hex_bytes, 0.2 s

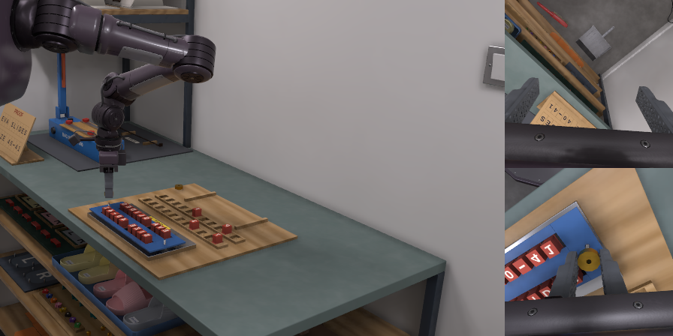R -352 608 1618, 0 100 1, -21 -1 98, 24. L -895 318 1825, 0 100 0, -99 0 13, 110. Base. Camera 683, 2 31 95, 100 -5 0

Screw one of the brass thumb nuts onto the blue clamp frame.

7FB7E487A8218047CCFFF7F7802804800800800000800800800
